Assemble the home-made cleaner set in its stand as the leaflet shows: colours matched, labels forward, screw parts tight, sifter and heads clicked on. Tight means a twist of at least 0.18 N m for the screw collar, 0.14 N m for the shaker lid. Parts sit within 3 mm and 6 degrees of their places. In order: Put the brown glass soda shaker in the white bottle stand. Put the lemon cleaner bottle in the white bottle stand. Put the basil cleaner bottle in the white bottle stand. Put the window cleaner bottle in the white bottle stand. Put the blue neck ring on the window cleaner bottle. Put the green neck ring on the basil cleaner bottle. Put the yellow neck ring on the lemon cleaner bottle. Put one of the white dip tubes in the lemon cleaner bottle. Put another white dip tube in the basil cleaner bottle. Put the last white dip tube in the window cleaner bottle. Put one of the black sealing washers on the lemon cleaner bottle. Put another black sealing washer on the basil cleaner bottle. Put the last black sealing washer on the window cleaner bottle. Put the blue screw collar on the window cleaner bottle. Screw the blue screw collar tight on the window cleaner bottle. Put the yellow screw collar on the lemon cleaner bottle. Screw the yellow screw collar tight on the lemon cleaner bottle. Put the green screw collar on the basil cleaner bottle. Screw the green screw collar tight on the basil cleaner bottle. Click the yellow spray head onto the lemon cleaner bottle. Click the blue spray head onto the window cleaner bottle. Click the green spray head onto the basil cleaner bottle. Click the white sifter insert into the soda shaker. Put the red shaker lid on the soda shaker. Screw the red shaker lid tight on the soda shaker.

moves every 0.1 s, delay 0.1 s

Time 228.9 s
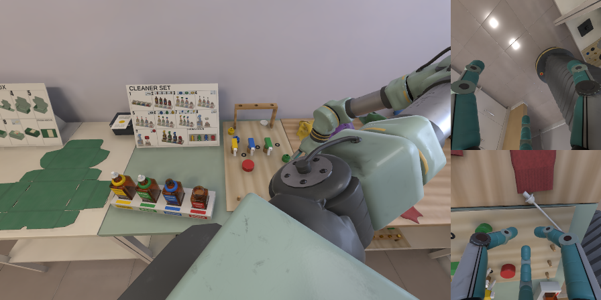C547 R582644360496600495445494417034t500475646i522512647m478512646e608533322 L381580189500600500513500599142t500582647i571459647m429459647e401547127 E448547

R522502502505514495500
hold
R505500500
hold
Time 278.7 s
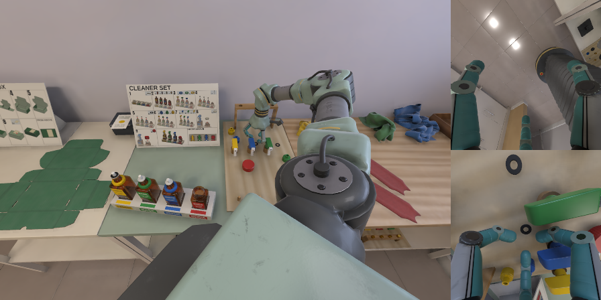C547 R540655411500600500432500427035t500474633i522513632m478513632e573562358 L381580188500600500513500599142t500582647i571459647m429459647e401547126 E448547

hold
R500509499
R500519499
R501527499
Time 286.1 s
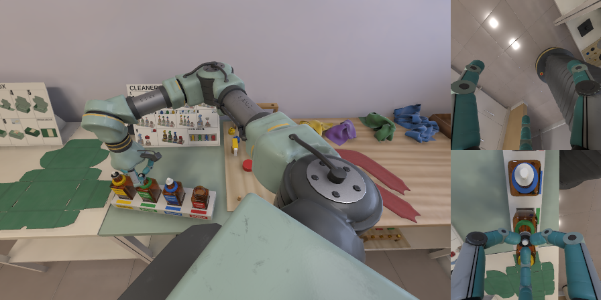C547 R433625333501600500438500421018t500482632i514508632m485508632e497559361 L382580188500600500513500599142t500582647i571459647m429459647e402546126 E448547

R502506500
R502506500
R502505500
hold
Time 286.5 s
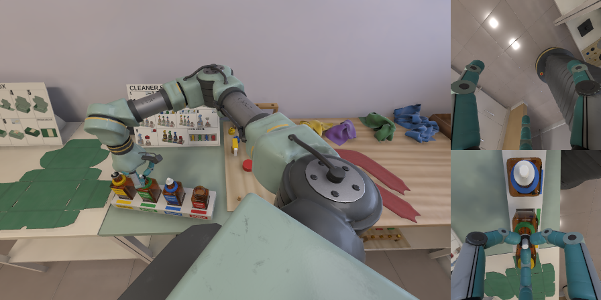C547 R433627333501600500439500421018t500482632i514508632m485508632e497560361 L382580188500600500513500599142t500582647i571459647m429459647e402546126 E448547

R502499500i497498498m504498498
Rt500503499
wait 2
R501499500
hold
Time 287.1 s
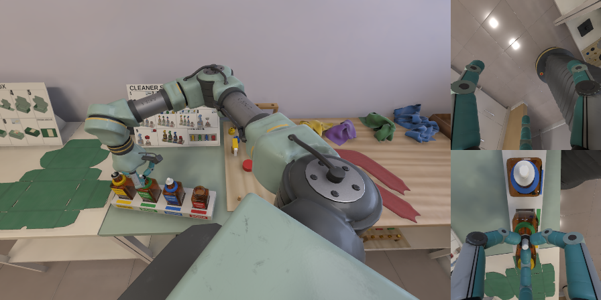C547 R433627333501600500439500421018t500482632i514508632m485508632e497560361 L382580188500600500513500599142t500582647i571459647m429459647e402546126 E448547

Rt500502499i498498499m503498499
Rt500501500i499499500m501500500
Rt500499500i501500500m499500500
Rt500497500i502501500m498501500
Rt500496500i504502500m496502500
Rt500493500i507504500m494504500
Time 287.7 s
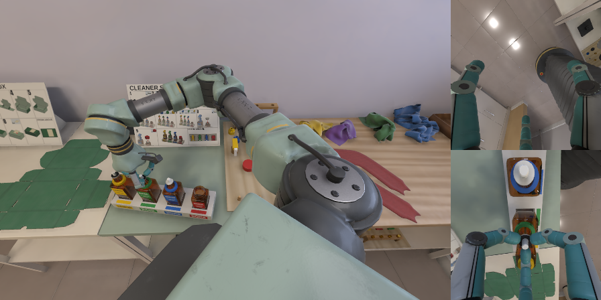C547 R433627333501600500439500421021t500480632i515508632m484509632e497560361 L382580188500600500513500599142t500582647i571459647m429459647e402546126 E448547

Rt500495500i506504500
hold
hold
hold
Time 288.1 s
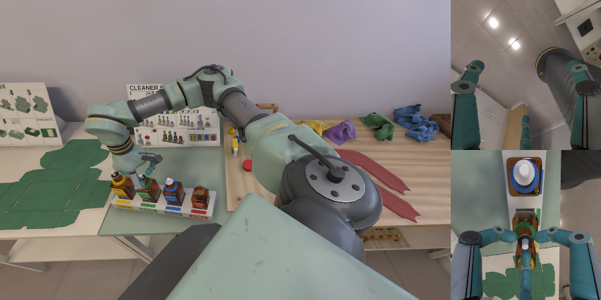C547 R433627333501600500439500421034t500475632i521512632m479512632e497560361 L382580188500600500513500599142t500582647i571459647m429459647e402546126 E448547

R503495501i501500500
R506483503
R514472507
R532473517500501501500
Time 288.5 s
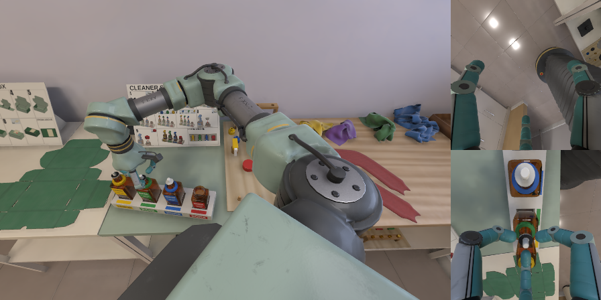C547 R434624333501600500439500421035t500475632i522513632m479512632e498558361 L382580188500600500513500599142t500582647i571459647m429459647e402546126 E448547

R552483528500502500500
R567496536500503500500
R573502540500503500500
R574505540500503500500
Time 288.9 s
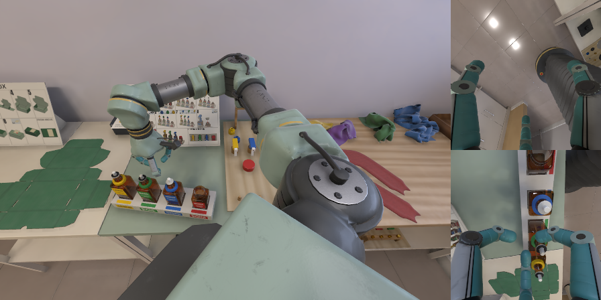C547 R451620343500600500437500423035t500475632i522513632m478512632e518556367 L382580188500600500513500599142t500582647i571459647m429459647e402546126 E448547

R574506540
R573506539500502500500
R574507540500503499500
R574508539
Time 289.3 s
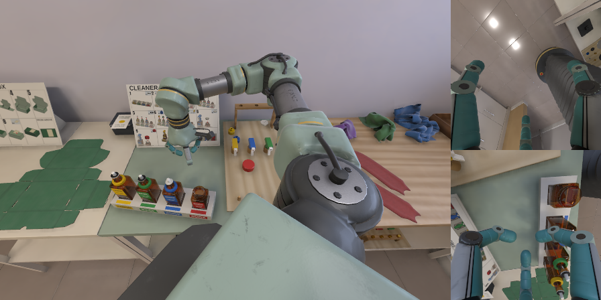C547 R474622356500600500435500424035t500475632i522513632m478512632e544556367 L382580188500600500513500599142t500582647i571459647m429459647e402546126 E448547

R574510540500503499500
R573511539500503500500
R573512539
R573513539501503500500
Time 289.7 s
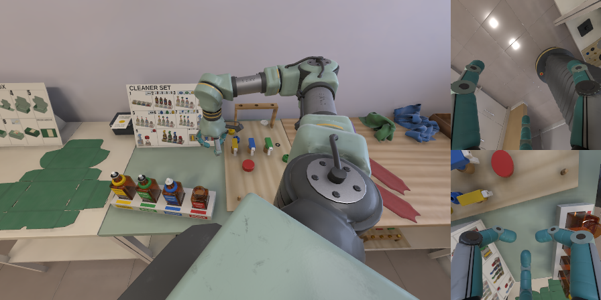C547 R497626369500600499432499426035t500475632i522513632m478512632e566557361 L382580188500600500513500599142t500582647i571459647m429459647e402546126 E448547

R573514539
R572516539501503499500
R572517539
R572518539500503500500
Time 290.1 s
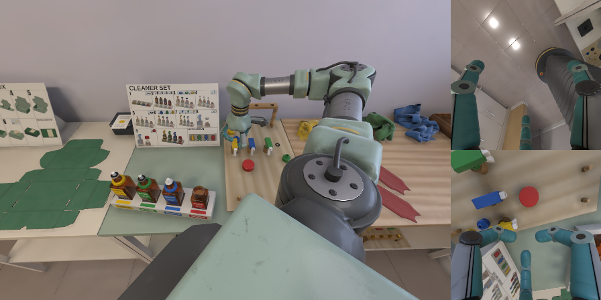C547 R519631382500600500430500428035t500475632i522513632m478512632e582556353 L381580189500600500513500599142t500582647i571459647m429459647e401546126 E448547

R572519538500503500500
R571520538
R571520538501503500500e514502489 Le499499500
R570520538e508504493
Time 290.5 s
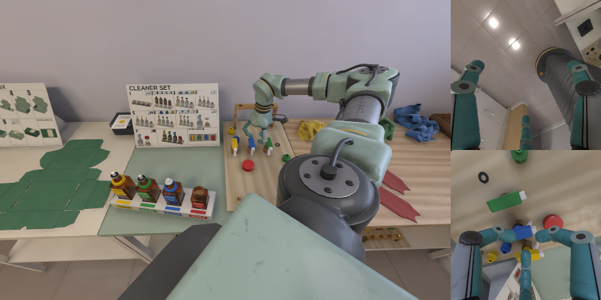C547 R542638395500600499428499430035t500475632i522513632m478512632e589556348 L381580189500600500513500599142t500582647i571459647m429459647e401546126 E448547

R568520536501503500500
R562521532
R553522527501502499500
R538525520
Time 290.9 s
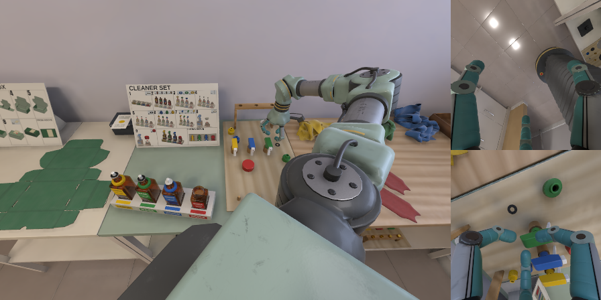C547 R562645406500600499426499432035t500475632i522513632m478512632e589557348 L381580189500600500513500599142t500582647i571459647m429459647e401546126 E448547

R524527513
R513524506
R506518502
R503510500
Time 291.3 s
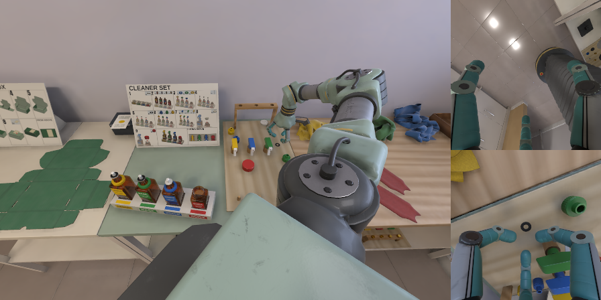C547 R568654409500600500426500433035t500475632i522513632m478512632e585559351 L381580189500600500513500599142t500582647i571459647m429459647e401546126 E448547

hold
hold
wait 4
R499498498
R498498497
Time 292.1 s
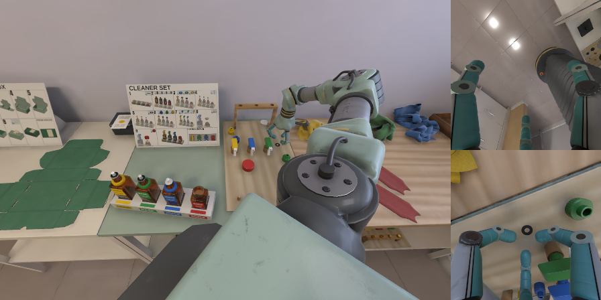C547 R568655410501600500426500433035t500475632i522513632m478512632e584559352 L381580189500600500513500599142t500582647i571459647m429459647e401546126 E448547

hold
hold
hold
hold
